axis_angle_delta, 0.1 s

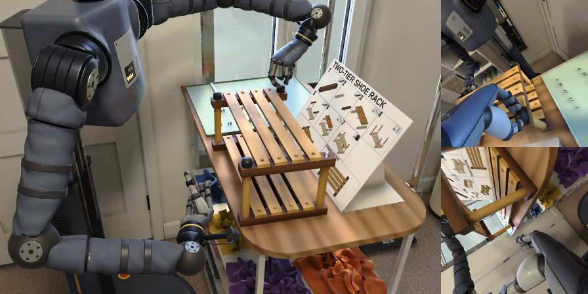R 291 -99 129, -30 77 56, 24 63 -74, 96, tips 15 -12 123, 21 106 124, 4 106 125, -13 107 122, -28 104 102. L 492 321 217, 0 0 -100, 84 54 1, 17, tips 15 -31 124, 24 -62 125, 7 -63 125, -10 -41 66, -21 -39 60. Base. Camera 461 -967 806, -11 83 -55, 99 12 -1

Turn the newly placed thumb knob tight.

right position: 0.0 0.0 0.0; thumb: 0.0 0.0 0.0; index: 0.0 0.0 0.0; middle: 0.0 0.0 0.0; ring: 0.0 0.0 0.0; little: 0.0 0.0 0.0
left position: 0.0 0.0 0.0; rotation: 0.00 0.00 1.00 11.0; gripper: 1.7; thumb: 0.0 0.0 0.0; index: 0.0 0.0 0.1; middle: 0.0 0.0 0.0; ring: 0.0 0.0 0.0; little: 0.0 0.0 0.0
